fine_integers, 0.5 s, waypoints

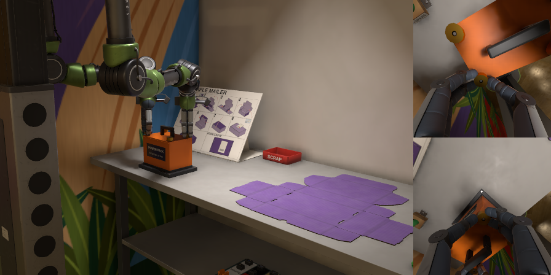R 467 -63 946, 0 -2 -100, -68 -73 1, 14, tips 0 -16 144, 12 14 146, -12 16 146. L 381 63 944, 0 0 -100, -51 -86 0, 16, tips 0 17 145, 12 -16 146, -12 -16 146. Base. Camera -584 -1236 1285, 68 70 -22, 72 -70 1
46719,-6319,94562,29087,-11442,18,1389,0,-1598,14386,1152,1354,14572,-1151,1648,14593,38114,6278,94443,-30244,8380,67,1613,0,1712,14464,1151,-1646,14639,-1152,-1578,14646,0,0,0

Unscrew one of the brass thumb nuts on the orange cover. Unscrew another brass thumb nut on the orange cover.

46559,-6169,94715,31022,4798,24,0,0,-514,13993,1151,639,14269,-1152,640,14291,38259,6301,94484,-30373,-8032,84,21,0,978,14162,1152,-896,14449,-1151,-869,14415,-4,1,0
